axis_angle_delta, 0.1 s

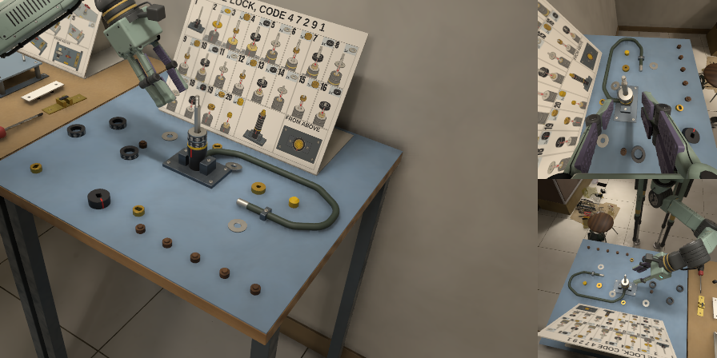R 785 -43 172, 8 -62 -78, -99 -10 -3, 44. Base. Camera 80 -643 679, 70 37 -61, 52 -85 8

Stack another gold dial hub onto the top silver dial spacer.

position: 0.7 0.5 0.5; rotation: 0.56 0.02 -0.83 7.2
base: 0.0 0.0 0.0
